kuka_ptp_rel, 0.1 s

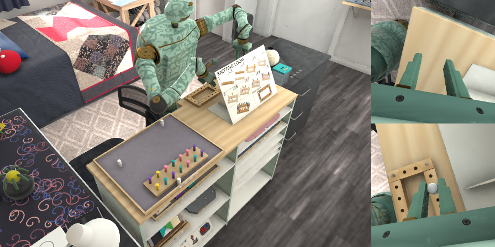R joints 80 37 -65 133 102 -90 -140, 396 -15 107, 13 58 -81, 98 -21 0, 16. L joints 128 79 -108 134 135 -112 1, 373 328 101, 0 1 -100, 100 0 0, 36. Torso joints 235. Base. Camera 1166 -1171 1050, -48 57 -67, 77 63 -2

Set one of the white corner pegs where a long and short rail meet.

R: PTP_REL {A1 0.15, A2 -3.69, A3 -1.56, A4 -2.06, A5 -2.24, A6 -0.18, A7 1.54}
R: GRIP(7.7)
L: PTP_REL {A1 0.02, A2 -0.03, A3 0.00, A4 0.03, A5 0.02, A6 -0.01, A7 0.06}
